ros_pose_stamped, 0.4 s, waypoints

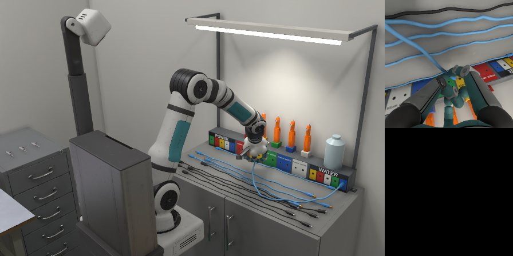R 650 55 66, 38 25 -89, 76 47 45, 39, tips 0 28 100, 9 -1 144, 16 22 108, -16 22 108, -8 -1 143. Base. Camera -586 -856 875, 63 67 -39, 72 -70 -3
pose: {position: {x: 0.6499, y: 0.0549, z: 0.0664}, orientation: {x: 0.470, y: 0.852, z: 0.205, w: 0.109}}
gripper: {position: 0.0389}
thumb: {thumb_x: 0.0000, thumb_y: 0.0282, thumb_z: 0.0996}
index: {index_x: 0.0090, index_y: -0.0012, index_z: 0.1439}
middle: {middle_x: 0.0161, middle_y: 0.0217, middle_z: 0.1083}
ring: {ring_x: -0.0162, ring_y: 0.0219, ring_z: 0.1081}
little: {little_x: -0.0082, little_y: -0.0013, little_z: 0.1435}
base: {forward: 0.0000, left: 0.0000, turn_left: 0.000}

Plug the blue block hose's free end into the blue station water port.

pose: {position: {x: 0.6556, y: -0.0119, z: 0.0643}, orientation: {x: 0.612, y: 0.756, z: 0.179, w: 0.145}}
thumb: {thumb_x: 0.0000, thumb_y: 0.0281, thumb_z: 0.0997}
index: {index_x: -0.0051, index_y: -0.0009, index_z: 0.1349}
middle: {middle_x: 0.0162, middle_y: 0.0217, middle_z: 0.1088}
ring: {ring_x: -0.0162, ring_y: 0.0220, ring_z: 0.1081}
little: {little_x: 0.0060, little_y: -0.0007, little_z: 0.1343}
